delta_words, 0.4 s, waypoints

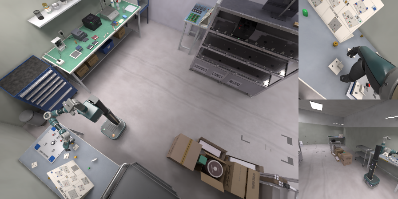R -959 1638 110, 0 100 0, -31 0 -95, 76, tips 15 1 124, 24 92 125, 7 92 125, -10 40 66, -21 39 60. Base. Camera 2585, 1 91 42, 100 -1 0

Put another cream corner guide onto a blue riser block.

R right 11 down 22 near 8 cw 16t500501500i500500500m500500500r500501500l500500500 B500500500
